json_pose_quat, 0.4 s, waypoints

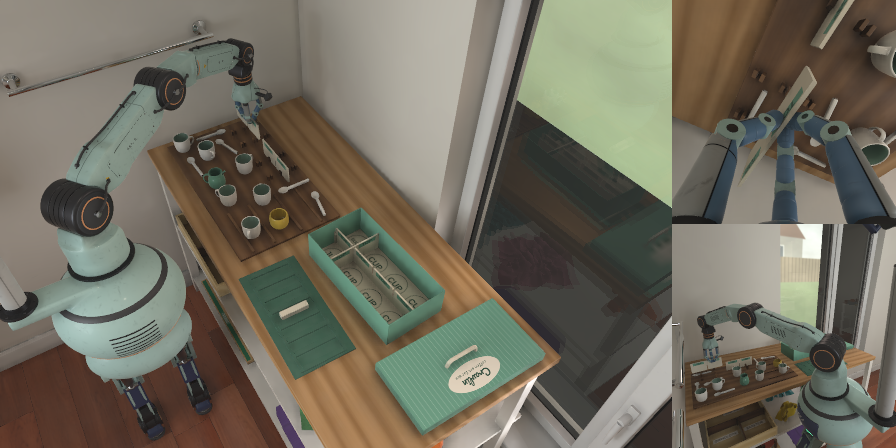R 358 -596 111, 0 -4 -100, -2 100 -4, 1, tips 0 -9 147, 6 6 146, -6 6 146. Base. Camera -1138 -50 1274, 58 -34 -73, -51 -86 0
{"arm": {"position": [0.358, -0.596, 0.111], "rotation": [0.001, 0.010, -1.000, 0.018], "gripper": 0.001, "thumb": [0.000, -0.009, 0.147], "index": [0.006, 0.006, 0.146], "middle": [-0.006, 0.006, 0.146]}, "base": [0.000, 0.000, 0.000]}

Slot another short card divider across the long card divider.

{"arm": {"position": [0.290, -0.595, 0.156], "rotation": [0.002, -0.085, -0.996, 0.019], "gripper": 0.000, "thumb": [0.000, 0.002, 0.141], "index": [-0.005, -0.003, 0.138], "middle": [0.004, -0.002, 0.139]}}
